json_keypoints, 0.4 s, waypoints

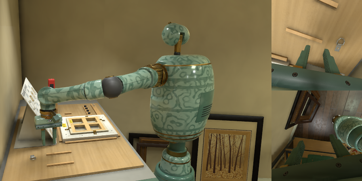R 365 -403 1044, 0 -1 -100, -99 17 0, 64. L 277 696 953, 0 0 -100, 40 92 -1, 34. Base. Camera -673 1286 1450, 61 -76 -22, -77 -63 5
{"right": {"points": [365.0, -402.4, 1163.6, 406.7, -410.1, 1043.7, 324.0, -396.1, 1043.4]}, "left": {"points": [277.7, 696.0, 1073.2, 288.1, 720.2, 953.1, 266.4, 670.9, 953.4]}, "base": [0.0, 0.0, 0.000]}

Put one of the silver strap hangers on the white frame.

{"right": {"points": [365.3, -402.4, 1163.4, 406.9, -410.1, 1043.6, 324.3, -396.2, 1043.3]}, "left": {"points": [306.3, 760.9, 1056.9, 315.9, 785.7, 936.8, 296.1, 735.7, 937.0]}}
